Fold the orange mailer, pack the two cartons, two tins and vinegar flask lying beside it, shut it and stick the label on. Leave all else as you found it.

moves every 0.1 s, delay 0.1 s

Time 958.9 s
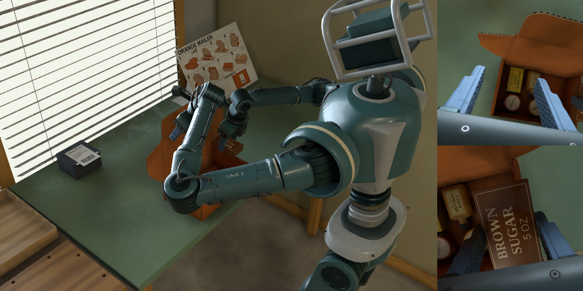C537 R507757596480596518563499577058e586713610 L471712550456582536564500577060e479691460

R491505495
R499500501
hold
R499502501
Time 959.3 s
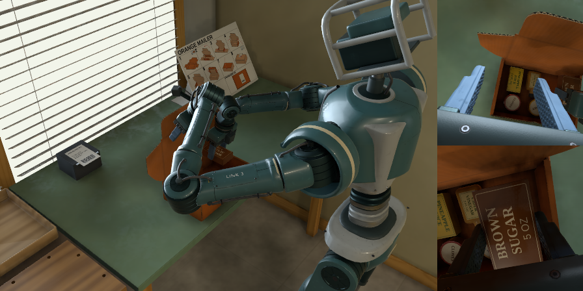C537 R498763591483597514563500577058e579713604 L471712550456582537564500577060e479691460

R497516503
R495531505
R494540506
R494540505e495508489
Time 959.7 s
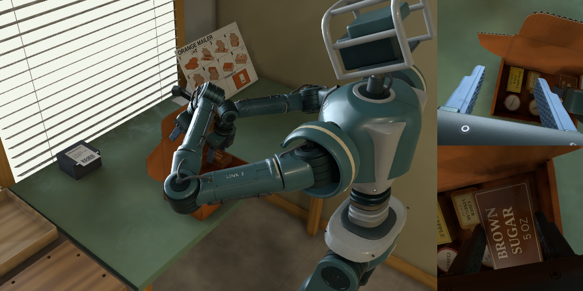C537 R497769593483597514563500577058e579715602 L471712550456582537564500577060e479691460

R496541503
R498537501
R500523500
R500508499500500500510
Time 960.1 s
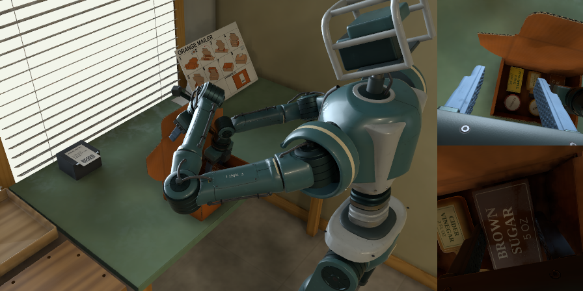C537 R495787594483597514563500577058e577719596 L471712550456582537564500577060e479691460

hold
hold
hold
hold
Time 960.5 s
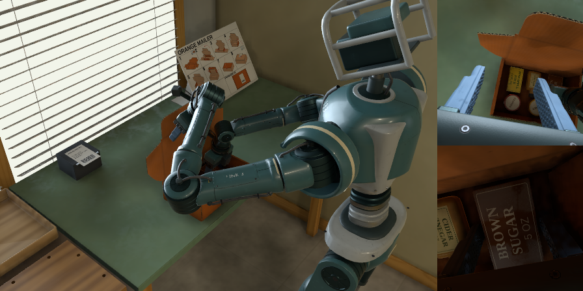C537 R495789594483597514563500577068e577720595 L471712550456582537564500577060e479691460

hold
R501476500 L490501502496514499480
R503451499500499500500 L480501505492529499500
R505438501500496500500 L475501505491535499500
R510440504500492500473e509479527 L476503505491535499500
